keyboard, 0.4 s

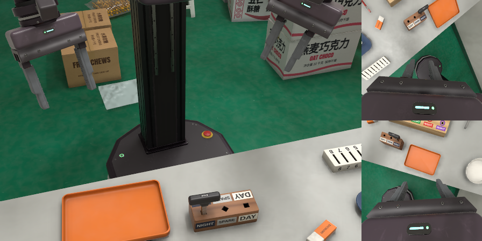R -194 411 564, 23 93 -28, -80 2 -60, 76. L 172 382 624, -32 94 -7, -86 -26 44, 36. Camera 633, 0 64 76, 100 0 0

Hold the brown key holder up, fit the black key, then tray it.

R> d11 f1 s4 k12 e1 l10 L> a36 f22 s67 k19 e30 j11
